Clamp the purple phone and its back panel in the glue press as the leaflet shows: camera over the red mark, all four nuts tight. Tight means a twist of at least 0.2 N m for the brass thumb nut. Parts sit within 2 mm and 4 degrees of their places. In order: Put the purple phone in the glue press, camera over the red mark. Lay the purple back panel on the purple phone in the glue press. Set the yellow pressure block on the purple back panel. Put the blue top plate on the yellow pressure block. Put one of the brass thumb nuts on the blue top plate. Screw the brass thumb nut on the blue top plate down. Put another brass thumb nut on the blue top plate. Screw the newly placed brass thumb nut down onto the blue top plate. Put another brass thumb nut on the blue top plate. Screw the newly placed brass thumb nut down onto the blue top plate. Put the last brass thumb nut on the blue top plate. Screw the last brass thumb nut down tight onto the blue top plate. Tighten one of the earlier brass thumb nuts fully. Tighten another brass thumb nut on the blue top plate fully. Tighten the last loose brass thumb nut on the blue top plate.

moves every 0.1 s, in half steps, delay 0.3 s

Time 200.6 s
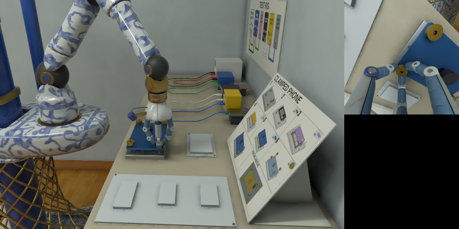C523 R489612458501600501508499600019t500484646i516509646m485510646e440497496

R498496499502562501500
R500496497500564500500
R501496498500562500500e510508523
R501496498500562500500
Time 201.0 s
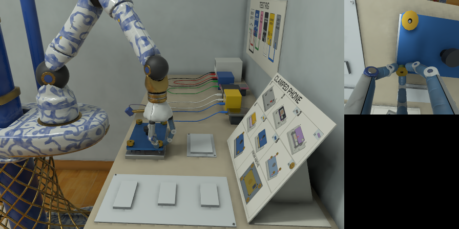C523 R489612459501600501553498585018t500484645i515509646m486510645e442498499

R501496498500562500500m525481480
R500496497500562500500
R500496497500562500500
R500496497500562500500i471485479m524481481
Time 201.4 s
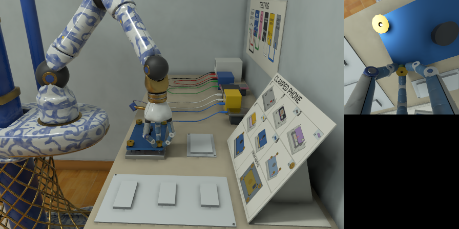C523 R489613459501600501586498551018t500484646i516508646m486510645e444500504

R500496497500562500500e512512524
R500496497500562500500
R500496497500562500500
R500496497500562500500m523480481
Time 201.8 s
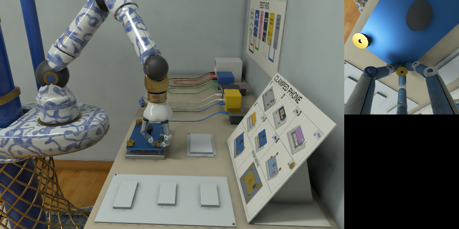C523 R489613459501600501600499505018t500484646i516508646m486510645e446502508

R500496497500564500500
R500496497500564500500
R500496497500562500500e511516521
R500496497500562500500i469488479m521479482
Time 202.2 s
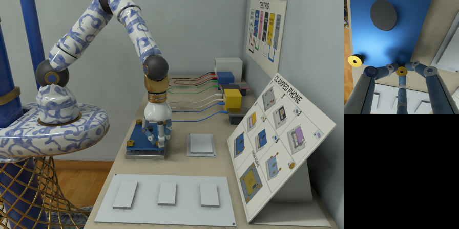C523 R489613459501600501591499459018t500483646i516507646m487510645e448505512

R501496498500564500500
R501496498500564500500i468490479m519477482
R501494498500560500500
R501496498500546500500e509516517
